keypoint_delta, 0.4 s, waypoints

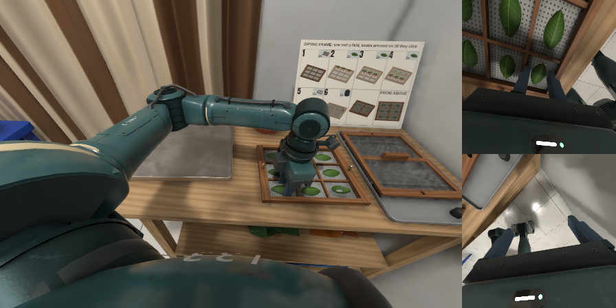R 511 275 58, 0 100 0, 85 0 -53, 110. L 144 384 273, -1 100 0, 4 0 -100, 34. Base. Head 32 44. Camera 405, 0 70 72, 100 0 0

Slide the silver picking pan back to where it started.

R500500500 L464457505500500509501500493 B500500500 E499500
